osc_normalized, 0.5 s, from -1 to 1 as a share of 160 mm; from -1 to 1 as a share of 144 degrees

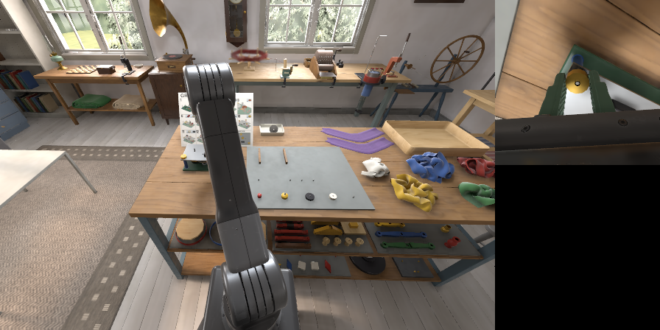R 644 152 91, 0 0 -100, -56 83 0, 26. Base. Head 3 41. Camera -84 5 679, 75 3 -66, 5 -100 0

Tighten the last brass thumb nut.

[-0.002, 0.001, 0.002, 0.000, 0.000, -0.002, 0.25, 0.000, 0.000, 0.000, 0.000, 0.000]
